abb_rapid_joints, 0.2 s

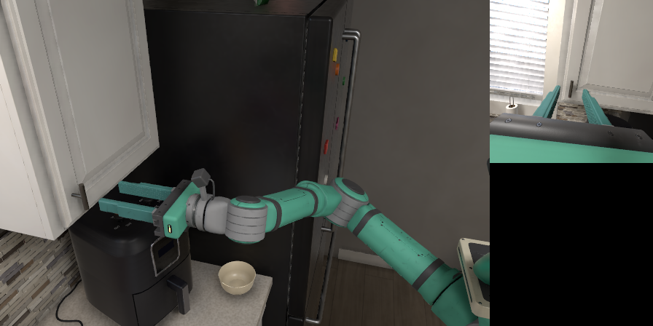R joints -51 103 -66 103 -154 71 70, -26 781 579, 0 100 0, 100 0 0, 56. Camera -597 334 1019, 84 26 -47, 29 -96 0
MoveAbsJ [-50.5,103.1,-66.4,103.3,-154.0,71.0,69.6], vmax, fine, tool0;
g_MoveTo 56.2;

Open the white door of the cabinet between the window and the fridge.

MoveAbsJ [-50.5,103.0,-66.4,103.0,-154.1,70.6,69.5], vmax, fine, tool0;
